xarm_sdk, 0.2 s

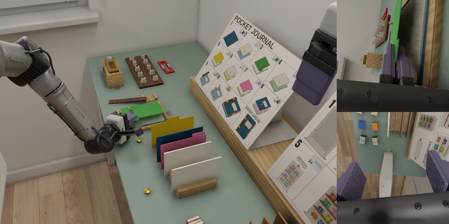R 544 33 543, -2 13 -99, 95 30 2, 94. L 356 623 50, 72 68 -14, 1 -21 -98, 1. Base. Camera 229 -244 768, 23 75 -62, 96 -30 0
right.set_servo_cartesian([543.6, 32.8, 543.2, 178.9, -7.6, 107.8])
right.set_gripper_position(850)
left.set_servo_cartesian([356.3, 623.4, 50.0, -98.1, -8.9, -45.4])
left.set_gripper_position(9)
base.move(0.0, 0.0, 0.0)

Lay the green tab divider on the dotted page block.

right.set_servo_cartesian([543.7, 32.9, 543.2, 178.9, -7.7, 107.8])
left.set_servo_cartesian([356.4, 623.5, 47.9, -98.3, -9.1, -45.4])
left.set_gripper_position(3)
